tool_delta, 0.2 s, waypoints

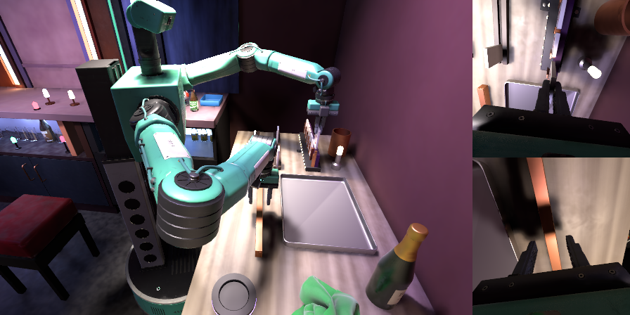R 73 556 605, 0 100 0, -100 0 10, 49. L 334 426 882, 0 100 0, 99 0 -14, 7. Base. Camera 614, -1 53 85, 100 1 0

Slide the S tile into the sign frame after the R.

R501500501 L500500502500501501497 B500500500
